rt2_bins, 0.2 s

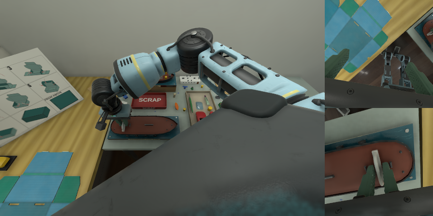R 472 -12 53, -2 0 -100, 54 84 -2, 16. L 399 297 402, 0 0 -100, 0 -100 0, 110. Base. Head -32 54. Camera 168 -39 518, 49 -31 -81, -54 -84 0

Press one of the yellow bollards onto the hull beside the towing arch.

0 126 119 151 128 128 121 218 128 128 128 128 128 128 0 128 128 128 128 128
